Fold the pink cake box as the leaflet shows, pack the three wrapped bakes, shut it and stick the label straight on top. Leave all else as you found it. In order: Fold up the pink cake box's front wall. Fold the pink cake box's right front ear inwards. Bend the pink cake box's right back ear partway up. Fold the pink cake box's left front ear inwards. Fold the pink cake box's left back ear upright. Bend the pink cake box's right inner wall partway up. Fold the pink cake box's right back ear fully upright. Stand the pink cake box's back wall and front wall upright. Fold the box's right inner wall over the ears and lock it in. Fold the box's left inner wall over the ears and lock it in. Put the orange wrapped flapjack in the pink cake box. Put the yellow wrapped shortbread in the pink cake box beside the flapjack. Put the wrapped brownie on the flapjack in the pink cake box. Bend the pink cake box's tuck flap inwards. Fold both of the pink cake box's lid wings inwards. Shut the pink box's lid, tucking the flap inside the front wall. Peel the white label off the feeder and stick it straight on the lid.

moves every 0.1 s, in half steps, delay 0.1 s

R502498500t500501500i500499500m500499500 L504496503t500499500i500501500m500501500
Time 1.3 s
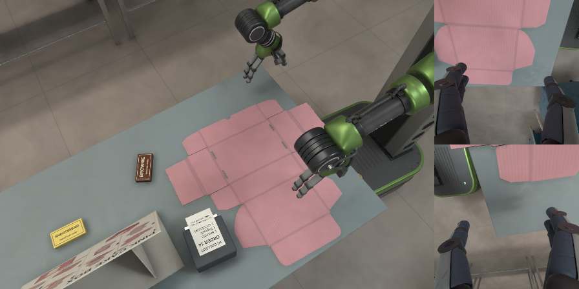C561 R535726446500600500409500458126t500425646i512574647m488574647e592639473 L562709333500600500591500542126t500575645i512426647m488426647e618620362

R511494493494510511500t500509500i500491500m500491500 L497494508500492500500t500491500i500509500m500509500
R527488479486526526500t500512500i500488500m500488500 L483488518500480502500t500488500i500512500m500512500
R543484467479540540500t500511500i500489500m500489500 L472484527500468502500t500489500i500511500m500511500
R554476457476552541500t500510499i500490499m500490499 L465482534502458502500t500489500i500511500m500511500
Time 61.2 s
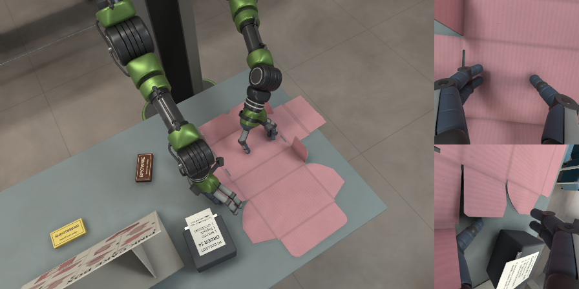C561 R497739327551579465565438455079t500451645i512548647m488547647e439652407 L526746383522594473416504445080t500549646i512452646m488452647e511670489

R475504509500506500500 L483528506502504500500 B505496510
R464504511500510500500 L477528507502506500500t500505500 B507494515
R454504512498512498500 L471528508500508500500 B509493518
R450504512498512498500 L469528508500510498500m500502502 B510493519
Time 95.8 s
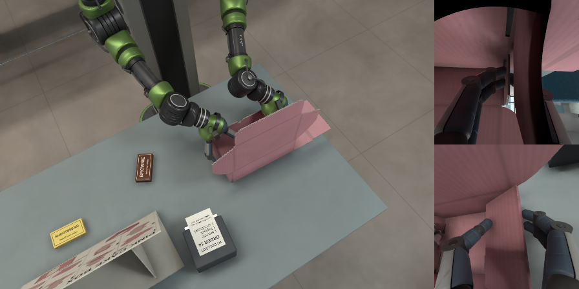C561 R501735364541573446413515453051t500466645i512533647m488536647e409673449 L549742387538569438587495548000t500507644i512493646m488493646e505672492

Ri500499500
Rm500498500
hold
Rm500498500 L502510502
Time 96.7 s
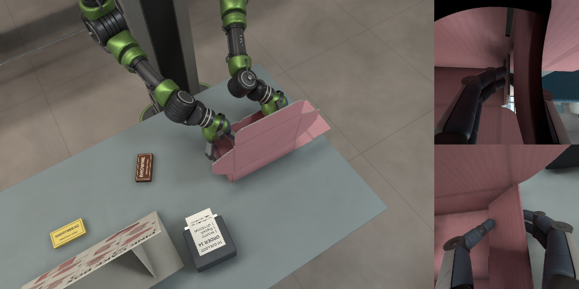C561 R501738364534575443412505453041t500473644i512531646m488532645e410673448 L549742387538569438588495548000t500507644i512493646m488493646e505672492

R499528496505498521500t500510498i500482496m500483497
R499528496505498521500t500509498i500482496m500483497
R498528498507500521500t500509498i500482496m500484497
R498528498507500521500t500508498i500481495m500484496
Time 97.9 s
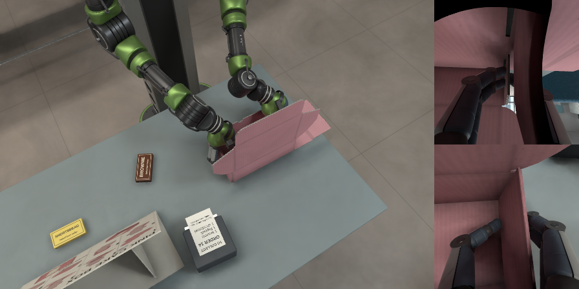C561 R499745362516584448412488454022t500482643i512522646m488521645e416672441 L549742387538569438587495548000t500507644i512493646m488493646e505672492

Rt500496501m500502500
Rt500498500i500499500
Rt500502500m500498500
Rt500503499
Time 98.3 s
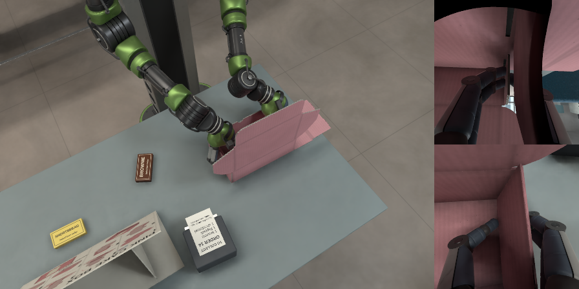C561 R499746362516584448412488453028t500478644i512523646m488523646e416672441 L549742387538569439587495548000t500507644i512493646m488493646e505672492

Rt500504499i500498500m500497500
R498500500t500508497i500495499m500495499
R494500497t500512496i500492498m500492498
Rt500514494i500490497m500490497
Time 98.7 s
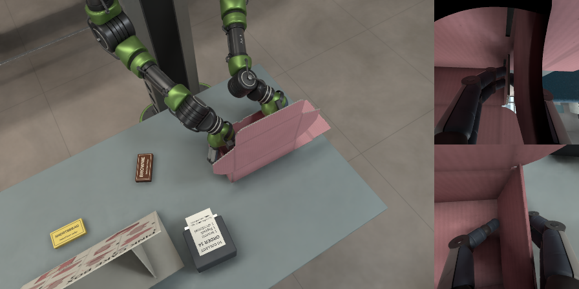C561 R499746362516584448412487453024t500480643i512522646m488521646e416672441 L549742387538569439587495548000t500507644i512493646m488493646e505672492

R492498497
R492498497t500515493i500490497m500491497
R490498497t500517492i500489496m500489496
R491498495t500519491i500488496m500488496
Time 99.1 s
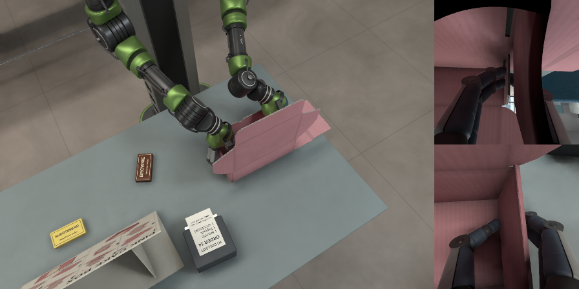C561 R498746361516584448412487453018t500483642i512518645m488517645e416672441 L549742387538569438587495548000t500507644i512493646m488493646e505672492

R491498495m500490497
R491498495t500522490i500487497m500488497
R491498495
Rt500523489
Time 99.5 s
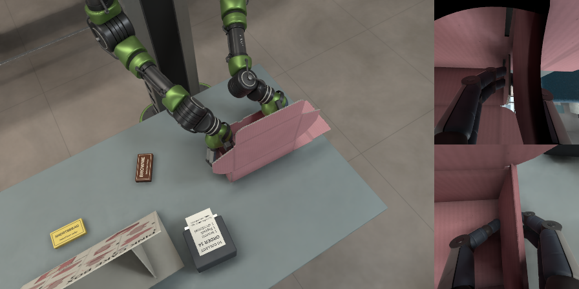C561 R497746361516584448412487453015t500483642i512515644m488514644e416672442 L549742387538569438587495548000t500507644i512493646m488493646e505672492

hold
R494498497m500491497
Rt500524488
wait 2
R498498500t500517492i500493498m500494498
R502500500t500505498i500498499m500498499
R508500503499502510500t500499500i500501500m500501500
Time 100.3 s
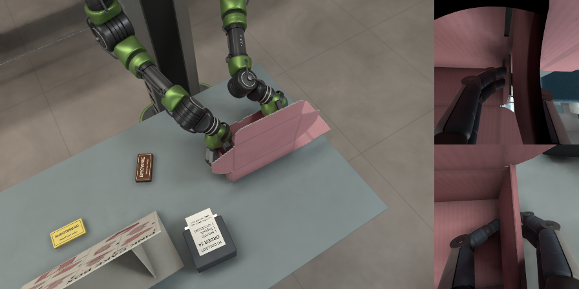C561 R497746361516584448412487453014t500483642i512515645m488513644e416672442 L549742387538569438587495548000t500507644i512493646m488493646e505672492

R509500505498502518500i500499500m500499500
R510498503498502518500t500502500m500499500
hold
Rm500497499
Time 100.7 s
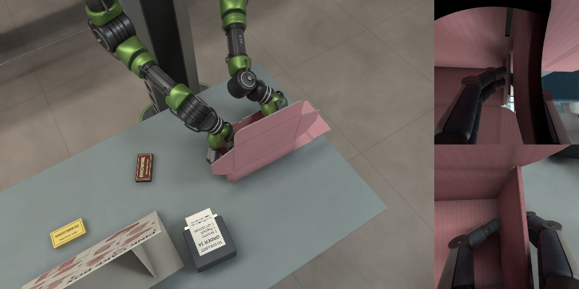C561 R497746361509584447413481454019t500480643i512518646m488516645e417672440 L549742387538569439587495548000t500507644i512493646m488493646e505672492

hold
R502500502t500503499i500495498m500495498
Ri500494498 Li500520489m500520489
Rt500504500i500493498
R500498502t500513496i500486495m500487496
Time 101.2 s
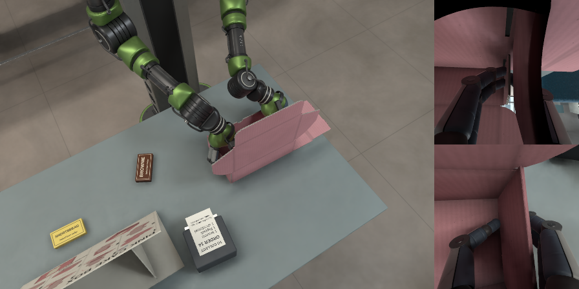C561 R498746361508584447413479455019t500481643i512518646m488517646e418672440 L549742387538569439587495548000t500507644i512493646m488493646e505672492

Rt500521491i500479492m500481492
R498498500m500481492
R498496502503500496500t500519491i500479492m500480492 L501510504496500497500
R496494501508500485500
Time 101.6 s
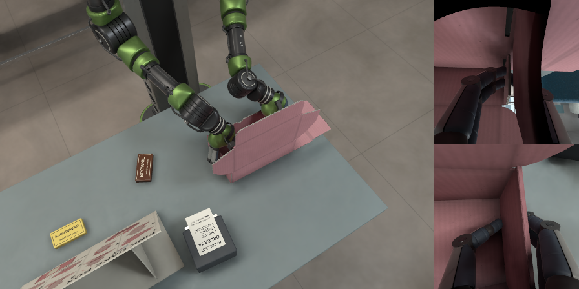C561 R497746361508584447413479455011t500486642i512515645m488513645e418672440 L549742387538569439587495548000t500507644i512493646m488493646e505672492

R494494499513498476500
R494492499518498470500m500483493
R492492497518500468500t500519491i500483493
R492492497516500468500
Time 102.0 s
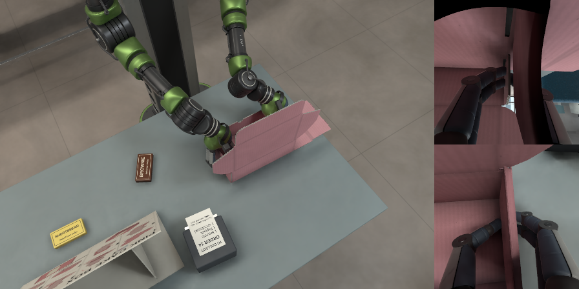C561 R497745361518586453412493453010t500485643i512512645m488512645e416672441 L549742387538569438588495548000t500507644i512493646m488493646e505672492

R492494497514500474500
R492496497511500479500t500522489i500486494m500484493
R492496497508500485500
Ri500489496m500485494
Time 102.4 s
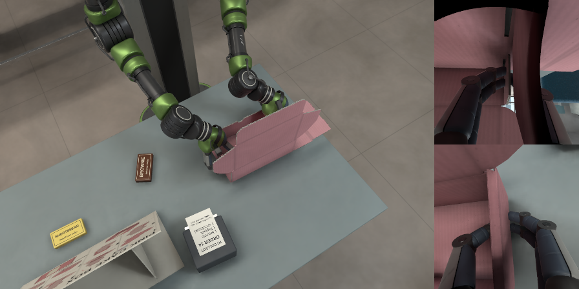C561 R496745360530586460412509453008t500484643i512509644m488510644e415672441 L549742387537569438588495548000t500507644i512493646m488493646e505672493

hold
hold
hold
R500500500486502498500t500520490i500492497m500488496 Lt500478488i500518491m500518491
R504500501472504498500t500517493i500496499m500491498 L499512504t500482491i500515493m500515493
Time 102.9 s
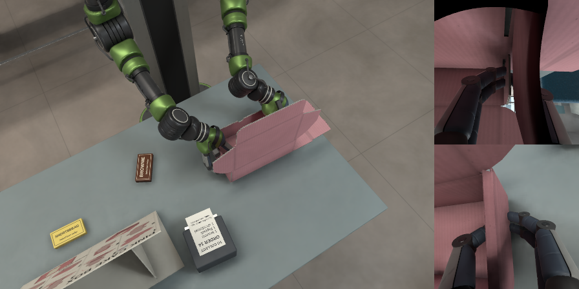C561 R496745360533586461413512453008t500484643i512508644m488510644e415672441 L549742387537569438588495548000t500507644i512493646m488493646e505672493

R506502501462504497500t500514494i500498500m500493498 Lt500485492i500513494m500513494
R506502499460504497500t500512495i500499500m500495499 Lt500486493i500511495m500511494
R504508499470502498500t500510496m500495499 L501512504t500488494i500510495m500510495
R504516499t500509496i500499499m500496499 Lt500489495i500509496m500509496
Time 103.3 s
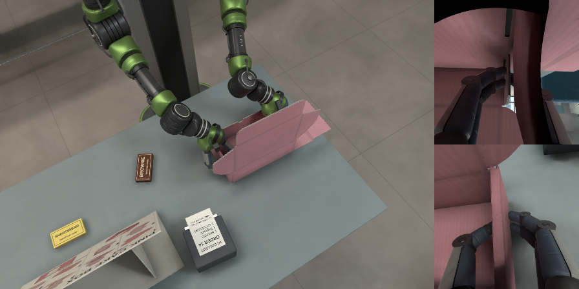C561 R496745360533578447412505453009t500484644i512510645m488511645e413673445 L549742387538569438587495548000t500508645i512493646m488493646e505672492

R502524500t500508497 Lm500509496
R502532502t500509497i500498500 Lt500490496i500508497
Rt500505499i500496498m500495498 Lm500508497
Rm500495499
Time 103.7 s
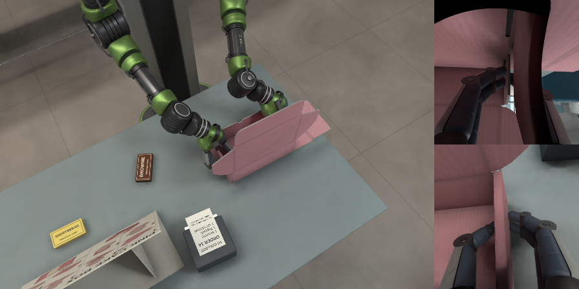C561 R496745359533576444412503452006t500487642i512510645m488510645e413672445 L549742387538569438587495548000t500508645i512493646m488493646e505671492

R504528503 Lt500490496i500507497
R504528503i500496499 Lt500491496
hold
hold
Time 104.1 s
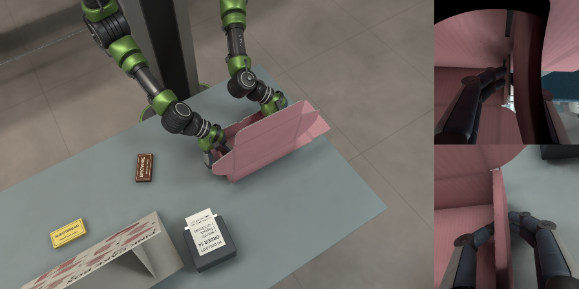C561 R496746359532577444412503453006t500487643i512510645m488510645e413673444 L549742387538569438587495549000t500508645i512493646m488493646e505671491

R504532503 Lm500508496
R504534503
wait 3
Rt500503499i500497499m500497499
Rt500501500i500499500m500499500
Rt500499500i500501500m500501500
Rt500498500i500502500m500502500
Rt500498500i500503500m500503500
hold
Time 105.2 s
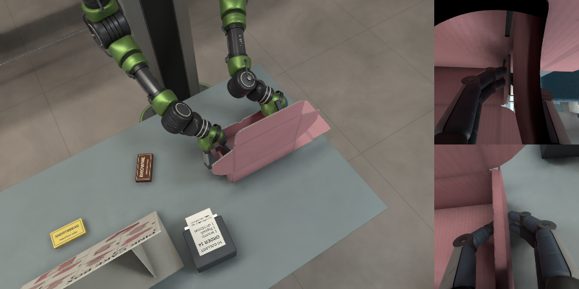C561 R496746359532577445412503453008t500485643i512511645m488510645e413673444 L549742387539568438587495549000t500508645i512493646m488493646e505671491

Rt500499500m500503501
hold
Rm500503502
Rm500504502
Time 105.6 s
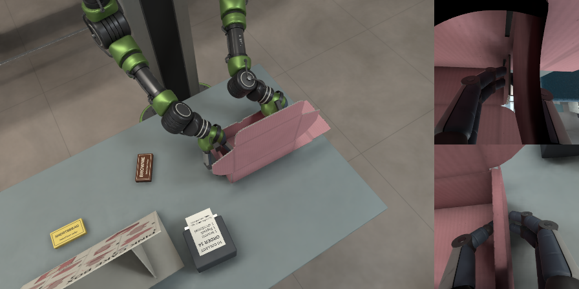C561 R496746359532577445412503453011t500483643i512513645m488511644e413673444 L549742387539568438587495549000t500508645i512493646m488493646e505671491

hold
Rt500501499m500505502
hold
Rm500506502
Rm500506503
R504528503t500494503i500498502
R502520500486498496500m500505503
R502514500i500497501m500505502
R502512500i500495500
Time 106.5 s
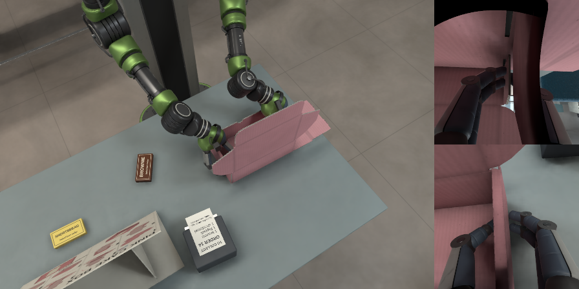C561 R496746359532577445412503453015t500480645i512512647m488511645e413673444 L549742387539568438587495549000t500508645i512493646m488493646e505671491

R504510501i500494500
Ri500497500
R504510503490500501500t500508497i500495497m500496499
R504512503487500508500t500515494i500489494m500489496
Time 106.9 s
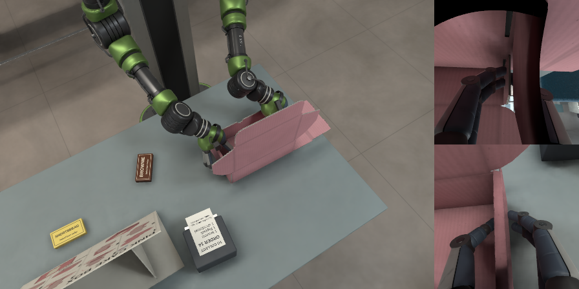C561 R496745359532576444412502452018t500477646i512509648m488515646e413673445 L549742387539569438587495549000t500508645i512493646m488493646e505672492

R504512503482500514500t500520492i500485492m500485494
R506512503479500519500t500514495i500485493
R505516505482500518500t500513495
R505524505
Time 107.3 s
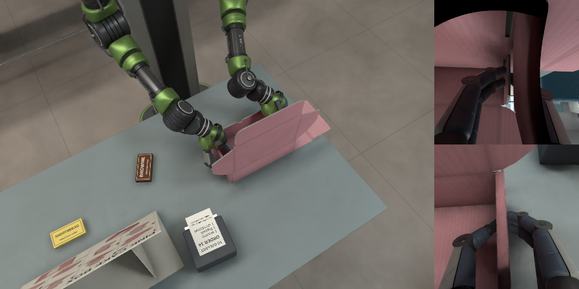C561 R496745359528576441413494451004t500485643i512507646m488507644e413673445 L549742387538569438587495548000t500508645i512493646m488493646e505672492

R505530505487504508500t500514494m500493497
hold
Ri500485493
hold
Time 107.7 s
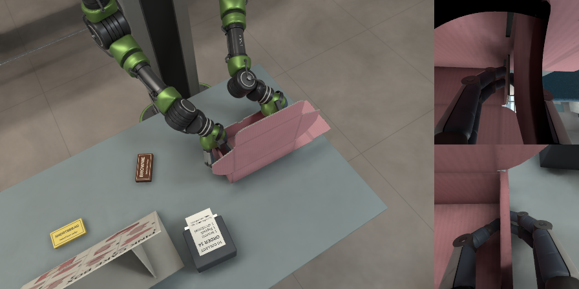C561 R496745359527576441414490449004t500486643i512508646m488506643e413673444 L549742387538568438588495548000t500508645i512493646m488493646e505671492

hold
R504532503t500510497i500488495m500496499
R504536503t500507498i500490496m500498500
Rt500505499i500492497m500499500
Rt500504499i500493497m500499500
R506538503t500503499m500501500
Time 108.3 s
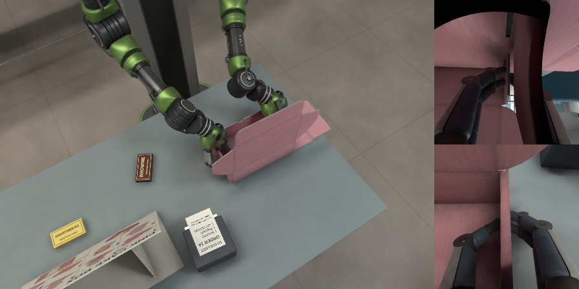C561 R496745359527576441415490449005t500485644i512508647m488507644e413673444 L549742387538568438587495548000t500508645i512493646m488493646e505671492

Ri500494498
Rt500502500
Ri500494498m500501501
hold
R506536503t500502500i500495498
hold
Rt500501499
R506526503t500503499i500494498m500499500
R506508503i500493497m500499499
R506498503t500504498i500492497m500498499
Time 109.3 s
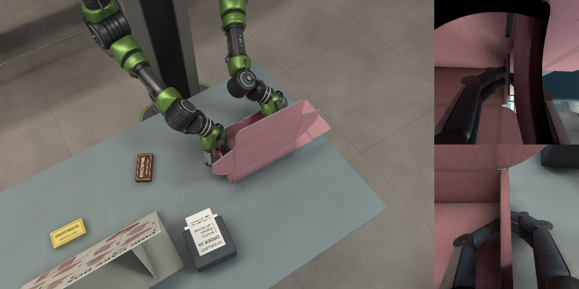C561 R496745359526577442415490449007t500484644i512508647m488509645e414673444 L549742387538568438587495548000t500508645i512493646m488493646e505671492

R506498503
Rt500504499
Lm500507498
R503508504
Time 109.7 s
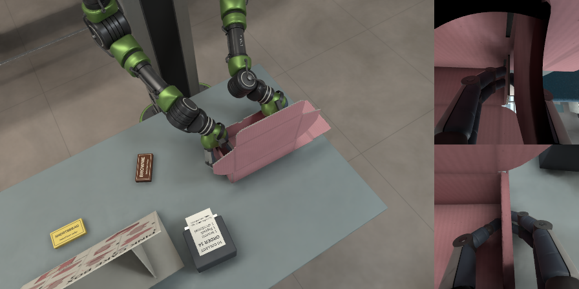C561 R496745359525575439414488450006t500485644i512508647m488508645e413673445 L549742387538569438587495548000t500508645i512493646m488493646e505672492

R502518502
R502528502t500504499
R502538502
R500542502
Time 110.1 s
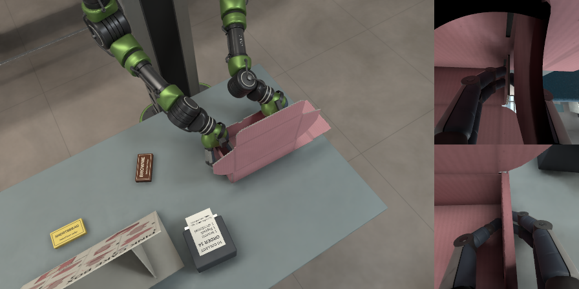C561 R496745359524575438414487451006t500485644i512508647m488508645e413673445 L549742387538568438587495548000t500508645i512493646m488493647e505671492

hold
R500540502
hold
hold
